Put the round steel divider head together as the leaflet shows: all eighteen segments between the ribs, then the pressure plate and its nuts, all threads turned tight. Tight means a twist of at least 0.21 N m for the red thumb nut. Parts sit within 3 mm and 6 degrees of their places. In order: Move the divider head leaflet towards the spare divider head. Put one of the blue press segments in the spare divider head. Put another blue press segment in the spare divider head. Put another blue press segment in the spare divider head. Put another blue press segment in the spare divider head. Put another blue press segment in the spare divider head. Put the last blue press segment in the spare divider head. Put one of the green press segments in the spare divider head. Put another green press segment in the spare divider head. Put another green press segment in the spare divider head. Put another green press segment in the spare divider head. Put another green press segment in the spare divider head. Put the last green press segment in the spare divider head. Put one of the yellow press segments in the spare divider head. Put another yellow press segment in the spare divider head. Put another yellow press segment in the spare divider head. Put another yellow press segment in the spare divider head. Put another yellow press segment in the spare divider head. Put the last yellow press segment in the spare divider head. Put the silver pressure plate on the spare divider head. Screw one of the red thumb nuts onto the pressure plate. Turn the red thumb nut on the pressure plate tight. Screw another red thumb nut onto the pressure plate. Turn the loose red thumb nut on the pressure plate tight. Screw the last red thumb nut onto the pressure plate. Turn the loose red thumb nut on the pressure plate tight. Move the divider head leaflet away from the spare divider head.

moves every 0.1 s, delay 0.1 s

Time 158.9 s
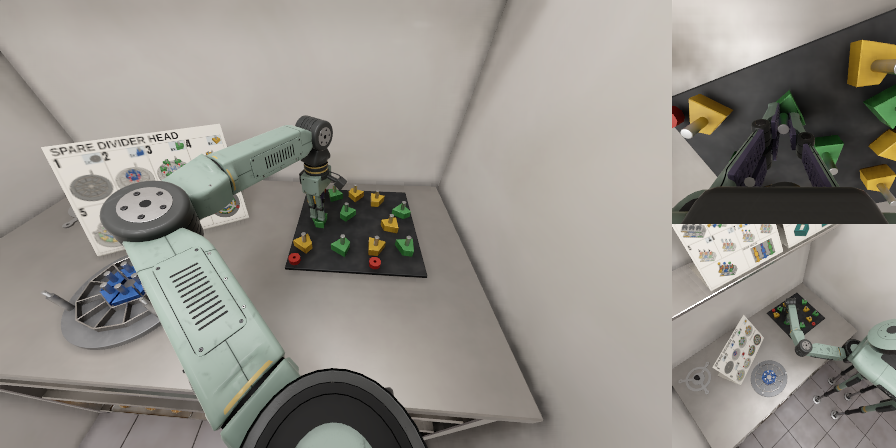C544 R487614381500600500539500592011e438556305

hold
hold
hold
R499490500
R496479499
R487466495500499500500
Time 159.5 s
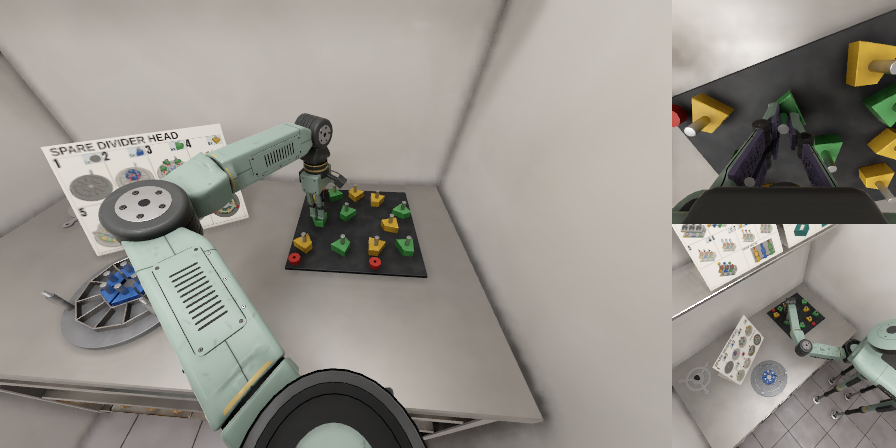C544 R486610381500600500540500592010e438554304

R477460491500498500500
R464461488500496500500
R456471484499495500500
R449480482499494500500
R447485481500493500500
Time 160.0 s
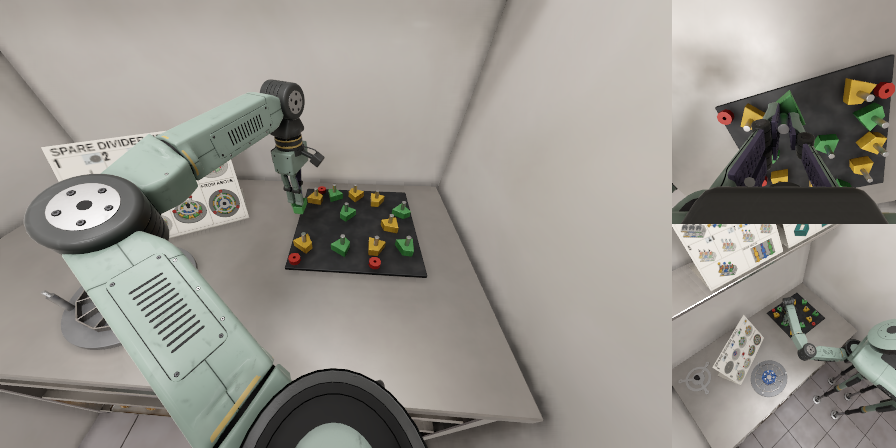C544 R470594375500600500534499594010e433548295

R447491481500492501500e484494469
R446495481499491501500e486496470
R446498481499491500500e486500472
R445499481500490500500
R446500481500490500500
